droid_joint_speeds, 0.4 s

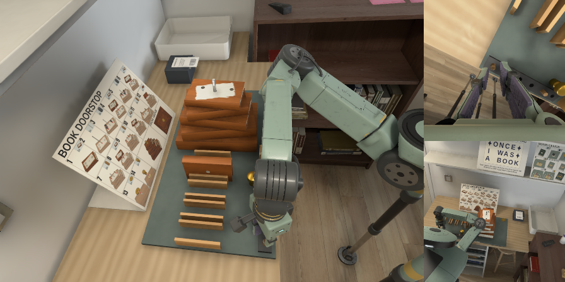R joints 18 110 -75 123 -65 91 59, 475 285 937, 0 1 -100, 76 -65 0, 23. Torso joints 608. Base. Camera 424 522 1570, 37 -53 -76, -88 -47 -10

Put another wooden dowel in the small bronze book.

[-0.03, 0.00, -0.03, -0.01, -0.01, -0.01, -0.01, 0.81, 0.000, 0.000, 0.000, 0.000]
